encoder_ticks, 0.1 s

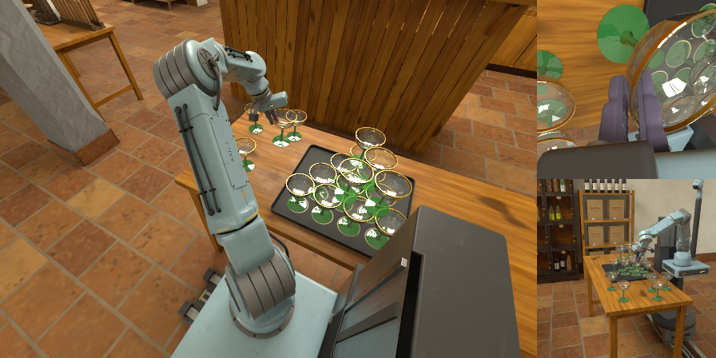R joints 31 45 -44 86 -11 71 -20, 300 -506 204, -36 -13 -92, -87 -32 38, 8. Torso joints 462. Base. Camera -23 117 706, 31 -57 -76, -88 -48 0
2403,2561,1545,3025,1919,2853,1819,8,462,0,0,2048

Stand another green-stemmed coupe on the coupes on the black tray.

2406,2505,1527,3107,1907,2803,1806,0,462,0,0,2048
